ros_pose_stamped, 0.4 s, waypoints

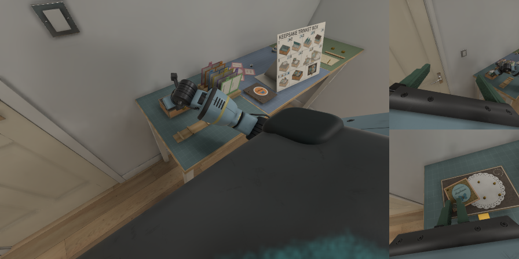R 647 -234 74, 69 2 -73, 2 -100 -1, 13. L 335 433 551, 87 -48 -6, -47 -79 -39, 110. Base. Head -34 53. Camera 157 -41 535, 50 -34 -79, -56 -83 0
right_pose: {position: {x: 0.6471, y: -0.2344, z: 0.0739}, orientation: {x: -0.929, y: -0.008, z: -0.370, w: 0.008}}
right_gripper: {position: 0.0129}
left_pose: {position: {x: 0.3351, y: 0.4331, z: 0.5511}, orientation: {x: 0.656, y: -0.320, z: 0.683, w: 0.035}}
left_gripper: {position: 0.1100}
base: {forward: 0.0000, left: 0.0000, turn_left: 0.000}
head: {pan: -0.599, tilt: 0.920}

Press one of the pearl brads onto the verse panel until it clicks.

right_pose: {position: {x: 0.6478, y: -0.2345, z: 0.0522}, orientation: {x: -0.934, y: -0.008, z: -0.357, w: 0.007}}
right_gripper: {position: 0.0002}
left_pose: {position: {x: 0.3382, y: 0.4325, z: 0.5508}, orientation: {x: 0.656, y: -0.320, z: 0.682, w: 0.035}}
base: {forward: 0.0001, left: 0.0001, turn_left: 0.000}
head: {pan: -0.598, tilt: 0.920}
